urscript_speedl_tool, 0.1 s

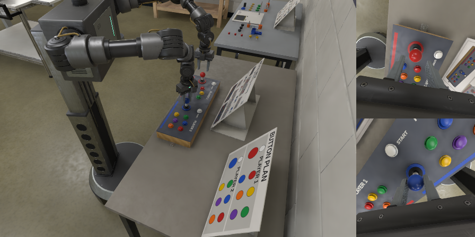R 39 796 944, 0 100 0, -82 0 -58, 33. L 150 751 1202, 0 100 0, 93 0 -37, 46. Base. Camera 907, -1 70 71, 100 1 0

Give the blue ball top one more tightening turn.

speedl(in_tool([0.000, 0.001, 0.010, 0.01, 0.00, 1.99]), a=5) # right
rq_move(201) # right
speedl(in_tool([0.000, 0.000, 0.000, 0.00, 0.00, 0.00]), a=5) # left
rq_move(148) # left
set_base([0.000, 0.000, 0.00])
